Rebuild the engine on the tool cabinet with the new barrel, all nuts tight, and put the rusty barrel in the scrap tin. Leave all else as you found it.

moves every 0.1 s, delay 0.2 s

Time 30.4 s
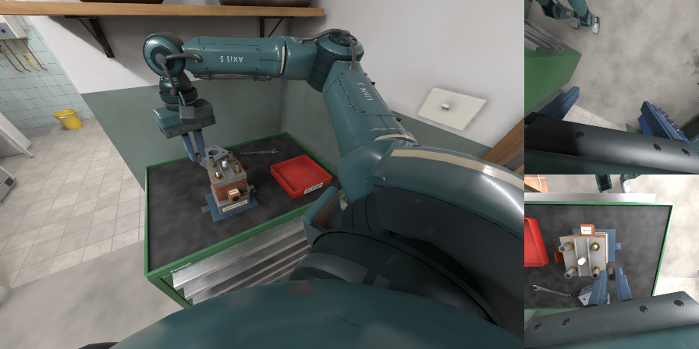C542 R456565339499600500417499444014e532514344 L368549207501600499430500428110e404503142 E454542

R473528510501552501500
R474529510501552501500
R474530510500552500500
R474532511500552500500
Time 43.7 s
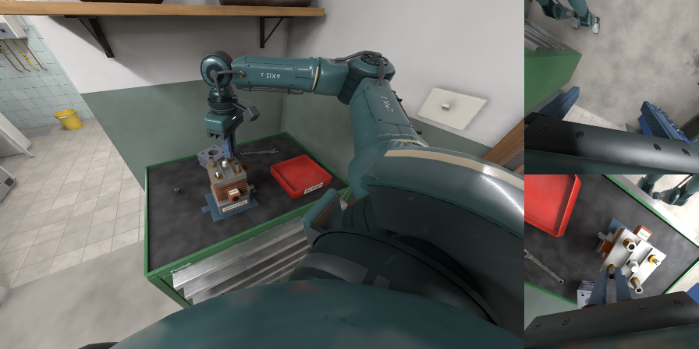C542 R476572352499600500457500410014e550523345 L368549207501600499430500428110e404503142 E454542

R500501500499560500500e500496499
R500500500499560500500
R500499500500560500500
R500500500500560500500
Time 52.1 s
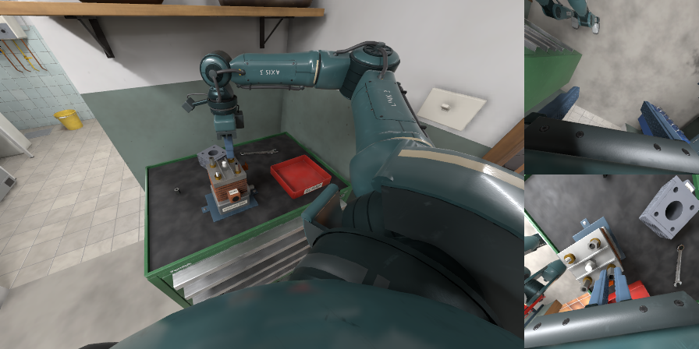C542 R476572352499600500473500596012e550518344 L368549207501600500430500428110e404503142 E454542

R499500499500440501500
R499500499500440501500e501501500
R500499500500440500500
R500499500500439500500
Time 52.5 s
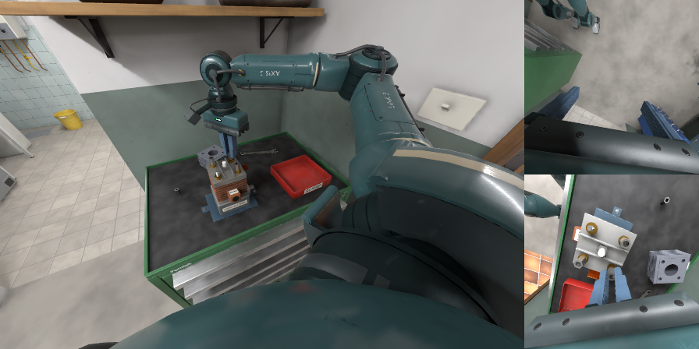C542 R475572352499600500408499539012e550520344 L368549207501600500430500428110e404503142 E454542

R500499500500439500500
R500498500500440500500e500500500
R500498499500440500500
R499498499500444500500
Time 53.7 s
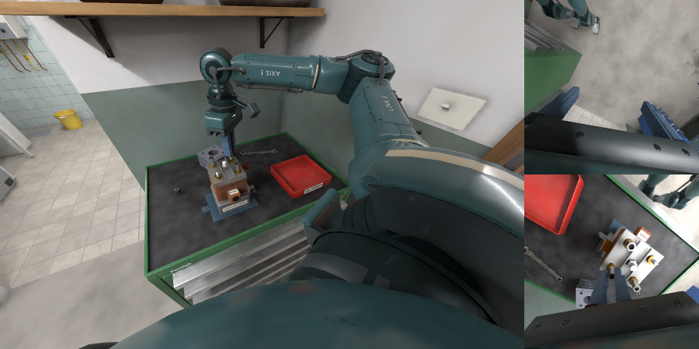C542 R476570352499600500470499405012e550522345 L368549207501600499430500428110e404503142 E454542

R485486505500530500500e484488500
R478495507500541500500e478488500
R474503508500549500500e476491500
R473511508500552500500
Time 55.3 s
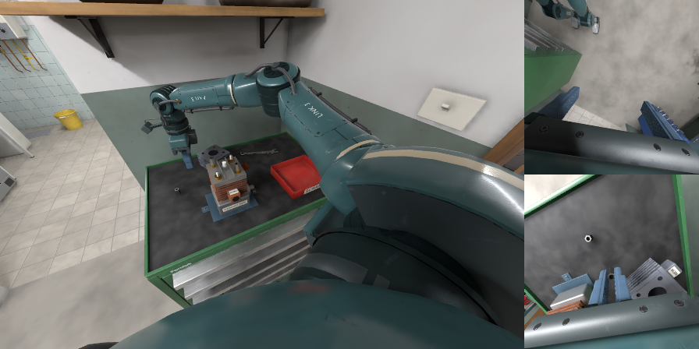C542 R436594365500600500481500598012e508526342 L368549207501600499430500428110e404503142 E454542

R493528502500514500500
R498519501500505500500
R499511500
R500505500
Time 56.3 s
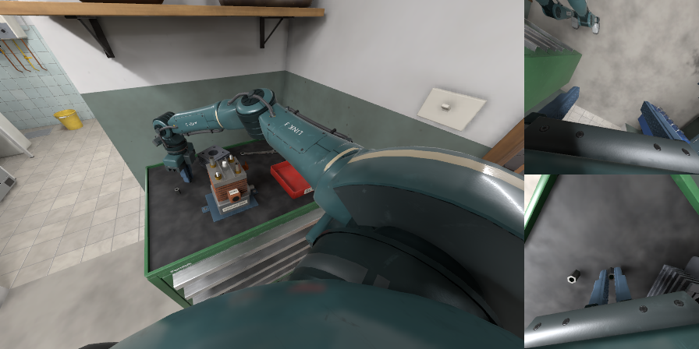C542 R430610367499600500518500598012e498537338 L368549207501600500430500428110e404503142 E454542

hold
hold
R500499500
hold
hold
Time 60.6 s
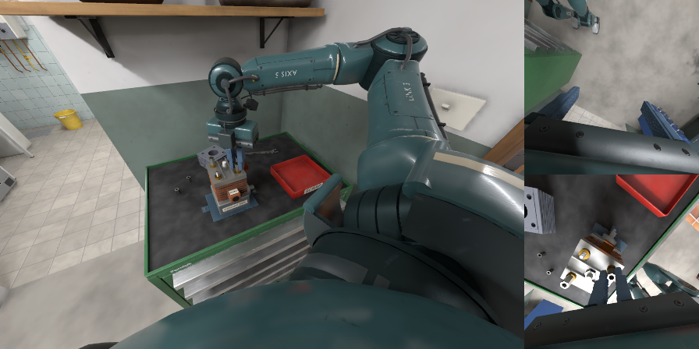C542 R482574339499600500598501482014e557514341 L368549207501600499430500428110e404503142 E454542

R499499500500441500500
R499499500500440500500e500503501
R499499500500440500500
R499499500500440500500
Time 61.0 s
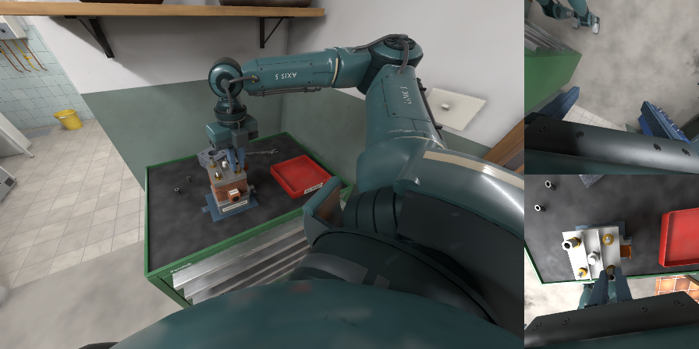C542 R482574339499600500576501564014e557516342 L368549207501600499430500428110e404503141 E454542

R499499500500441501500e501501500
R499499499500441501500
R499499499500440501500
R499499499500440501500
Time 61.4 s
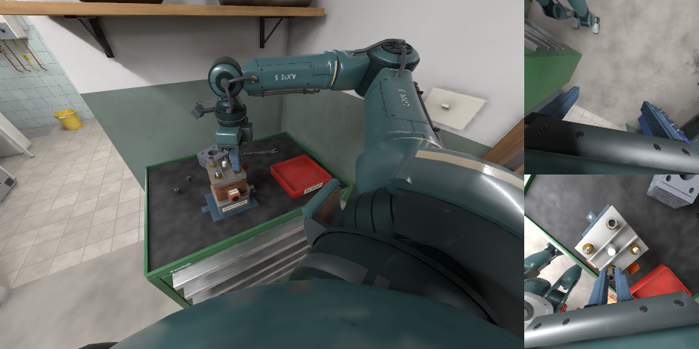C542 R482573340499600500499500600014e557517342 L368549207501600500430500428110e404503142 E454542

R499499499500440501500e500504501
R499499499500441501500
R499499499500440501500e500501500
R499499499500440501500
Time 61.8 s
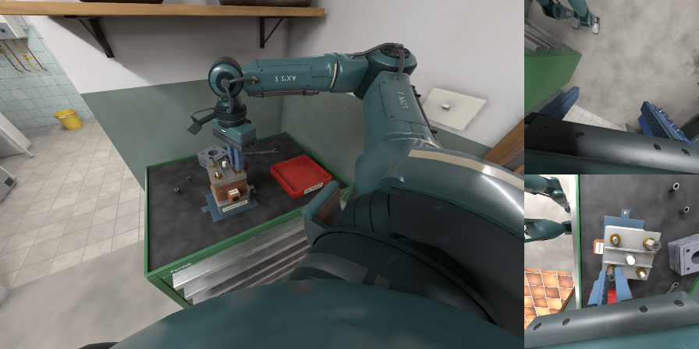C542 R482573340499600500422499562014e557519342 L368549207501600499430500428110e404503141 E454542

R499499499500440500500
R499499499500440500500
R499499499500441500500e501500500
R500499499500441500500
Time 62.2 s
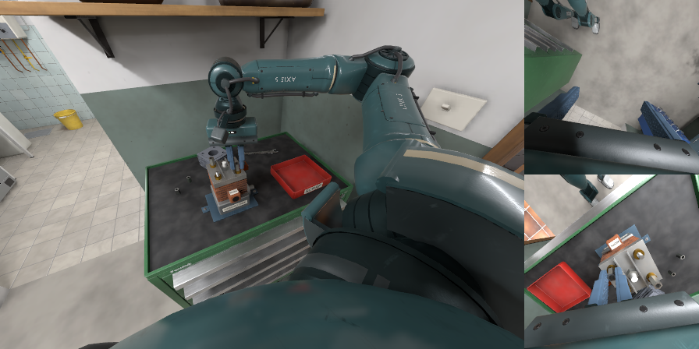C542 R482573340499600500402499478014e557520343 L368549207501600499430500428110e404503141 E454542

R500499499500440500500
R500499499500444500500
R500499499500465500500
R500499499500487500500
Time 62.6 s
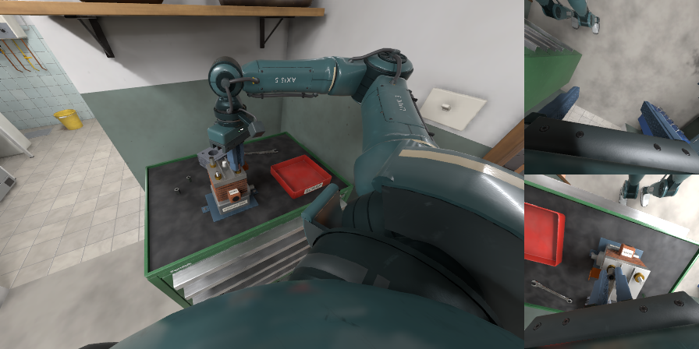C542 R482573340499600500455500411014e557521343 L368549207501600499430500428110e404503141 E454542

hold
hold
R500499499500525500510e500495499
R500499499500550500507
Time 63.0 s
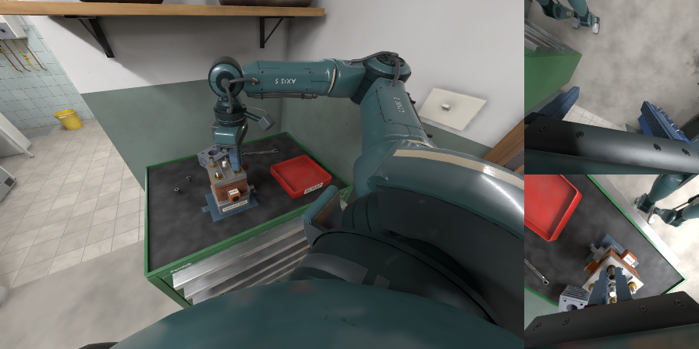C542 R482573340499600500485500401014e557522343 L368549207501600499430500428110e404503141 E454542

R500499499500559500500
R500500500500560500500e501497499
R500500501500561500500
R500500500500561501500
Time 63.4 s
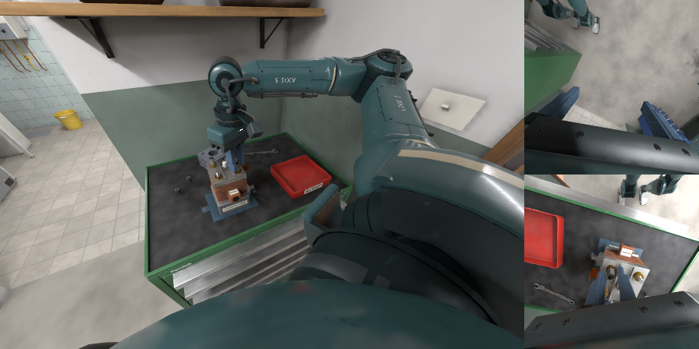C542 R482573339499600501433500426021e557521343 L368549207501600500430500428110e404503142 E454542

R500500500500560501500e501496499
R500500500499560500500
R500500500499560500500
R500501500500560500500e499497499
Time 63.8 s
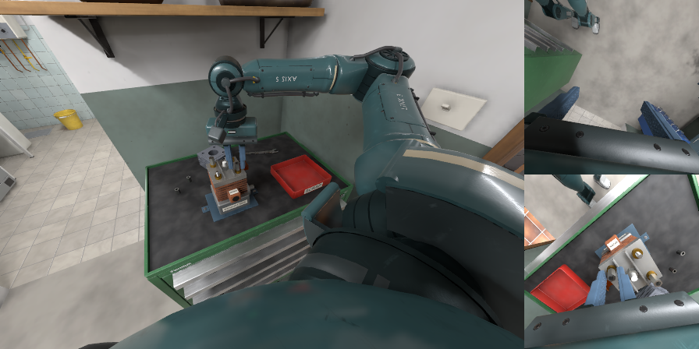C542 R482573339499600501400498506021e557520343 L368549207501600500430500428110e404503142 E454542

R500500500500560500500
R500500500500560500500e500496499
R500500500500560500500
R500500500500560500500e500494498
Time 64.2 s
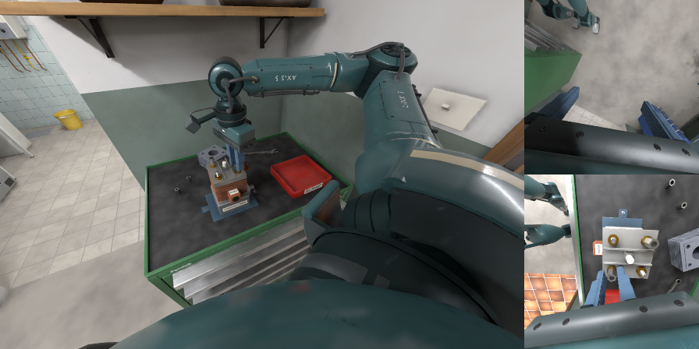C542 R481573339499600500442499581021e557518342 L368549207501600500430500428110e404503142 E454542

R500500500500560500500
R500499500500561500500
R500500500500561500500
R500500500500560500500e500493498
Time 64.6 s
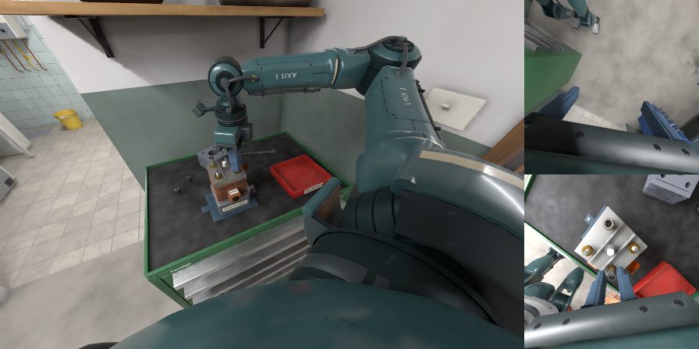C542 R481573339499600500527500596021e557516342 L368549207501600500430500428110e404503142 E454542

R500500500500560500500
R500500500500560500500
R500500500500560500500
R500500500500552500489e500496499
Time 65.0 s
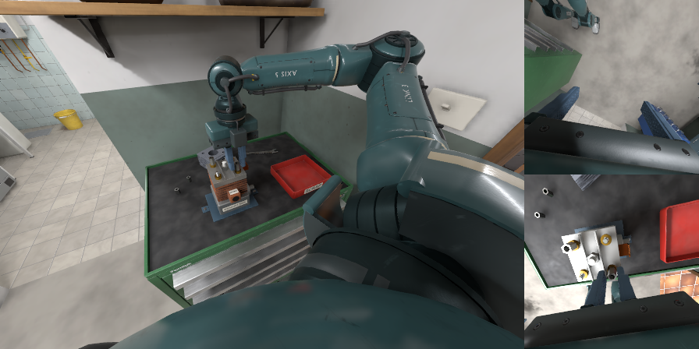C542 R481573339499600500592501539021e557514341 L368549207501600500430500428110e404503142 E454542

R500500500500511500500
R500500500500466500500
R500500500500444500500e501503501
R500500500500440500496
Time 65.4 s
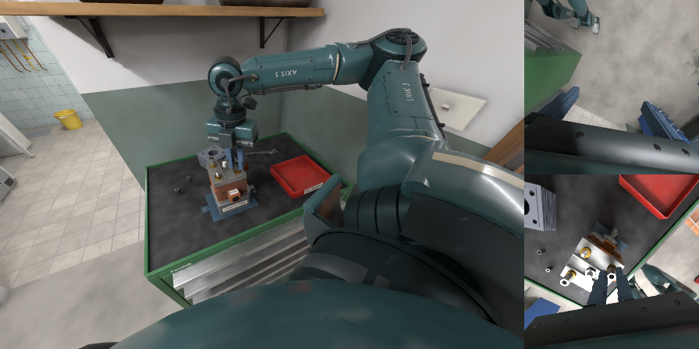C542 R482573339499600500599501488013e557515341 L368549207501600500430500428110e404503142 E454542

R499500500500440500496
R499500500500440500500e500503501
R499500500500440500500
R499500500500439500500
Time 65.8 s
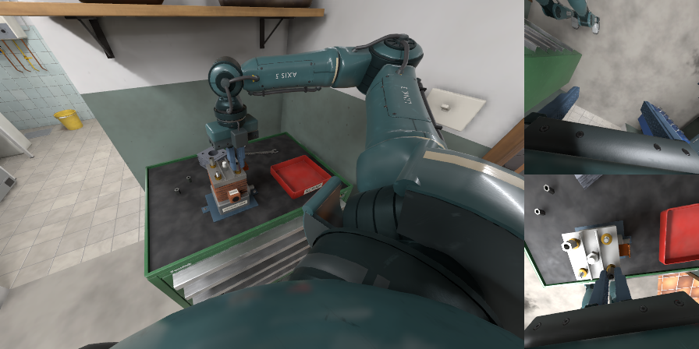C542 R482573339499600500579501561012e557516342 L368549207501600499430500428110e404503142 E454542

R499500500500440500500e500503501
R499500500500440500500
R498500499500440500500
R498500499500439500500e499502501
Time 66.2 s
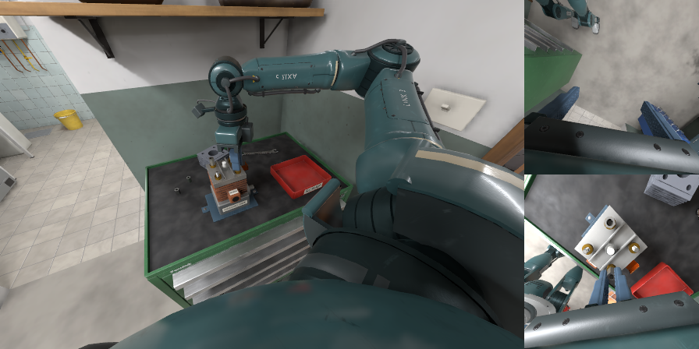C542 R482573340499600500502500600012e557517342 L368549207501600499430500428110e404503141 E454542

R499500499500439500500
R499500499500440500500
R499500499500440500500e500504501
R499500498500439500500
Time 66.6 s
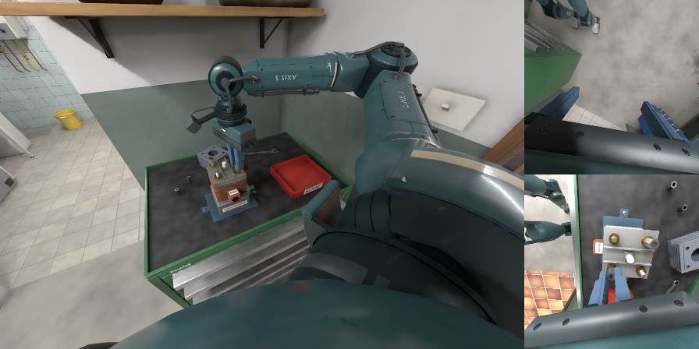C542 R482573340499600500423499564012e557519342 L368549207501600499430500428110e404503141 E454542

R499500498500439500500e500500500
R499500498500440500500
R499500498500440500500
R500500498500440500500
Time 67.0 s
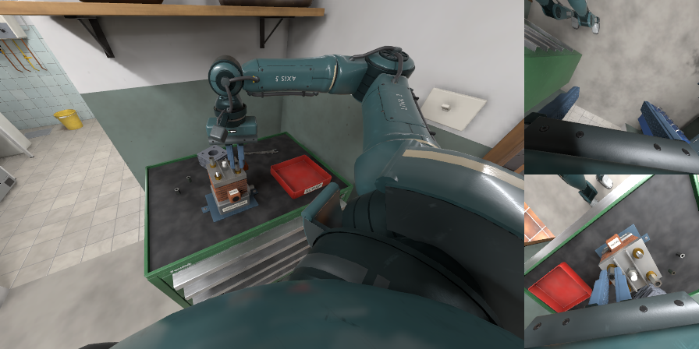C542 R482573340499600500402499480012e557520342 L368549207501600499430500428110e404503141 E454542

R500500498500439500500e500501500
R500500499500443500500
R500500499500464500500
R500500499500487500500
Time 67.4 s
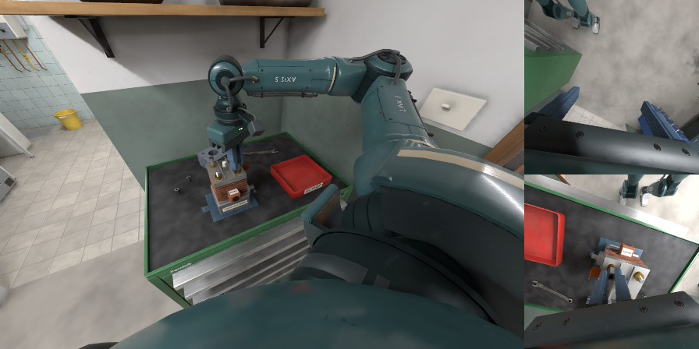C542 R482573340499600500454500411012e557521343 L368549207501600499430500428110e404503141 E454542

hold
hold
R500500499500525500510
R500500499500550500508
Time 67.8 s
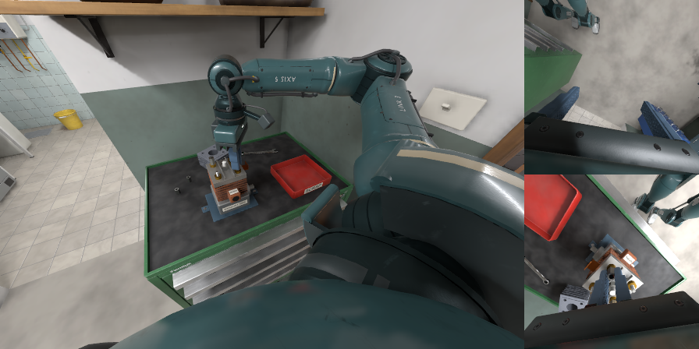C542 R481573340499600500485500401012e557521343 L368548207501600499430500428110e404503141 E454542

R500500499500560500500e501495499
R500500500500560500500
R500500500500560500500
R500500500500560500500
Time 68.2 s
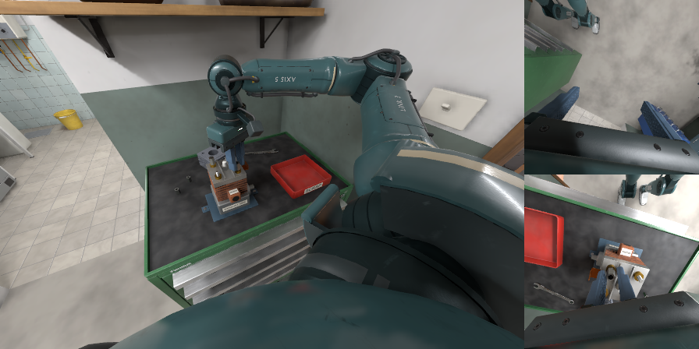C542 R481573339499600501425500434020e557520343 L368549207501600499430500428110e404503142 E454542

R500500500500561500500e501496499
R500500500500561501500
R500500500500560501500
R500500500500560500500e501495499
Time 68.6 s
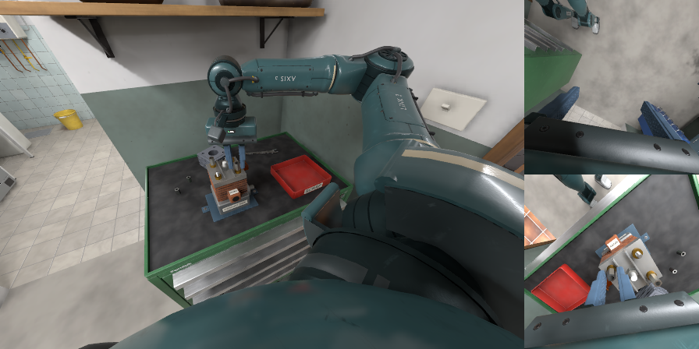C542 R481573339499600500400499506020e557520343 L368549207501600499430500428110e404503142 E454542

R500500500499560500500
R500500500500561500500
R500500500500560500500e500497499
R500500500500560500500
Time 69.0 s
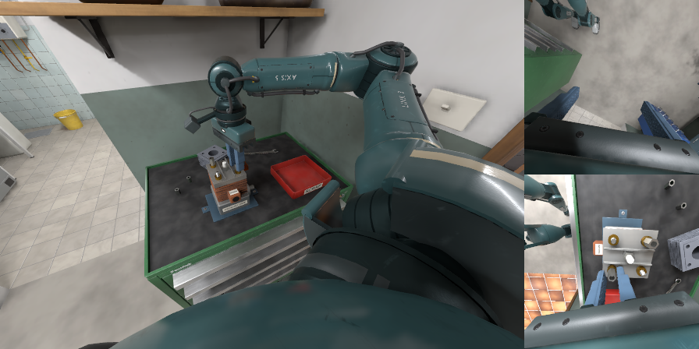C542 R481573339499600500442499581020e557518342 L368549207501600499430500428110e404503142 E454542

R500500501500561500500e500494498
R500500501500560500500
R500500500500560500500
R500500499500560500500e501496499
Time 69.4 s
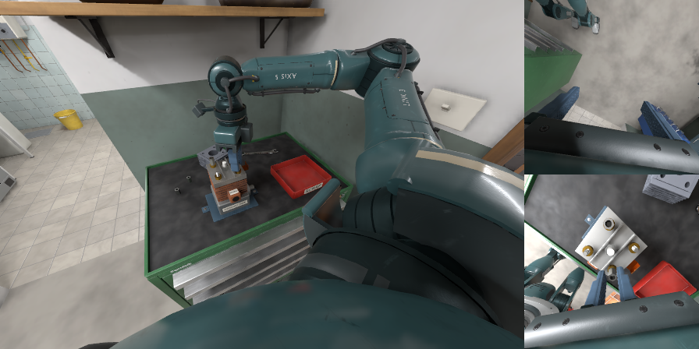C542 R481573339499600500528500596020e557517342 L368549207501600500430500428110e404503142 E454542

R500500500500560500500
R500500500500561500500e500494498
R500500500500560500500
R500500500500552500489
